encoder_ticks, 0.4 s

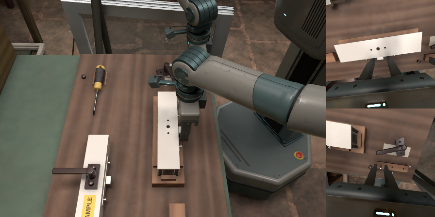R joints 106 26 -111 122 -84 71 -59, 481 -76 66, 0 1 -100, -48 -88 -1, 26. L joints 102 25 -106 96 -80 78 40, 620 98 79, -1 1 -100, -48 -88 0, 44. Torso joints 636. Base. Camera 905 454 790, -30 -51 -80, -87 49 2
3259,2341,788,3434,1087,2852,1376,26,3206,2332,842,3140,1133,2941,2504,44,636,0,0,2048

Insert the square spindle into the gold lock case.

3259,2341,788,3435,1086,2851,1377,0,3206,2333,842,3141,1133,2941,2504,44,636,0,0,2048
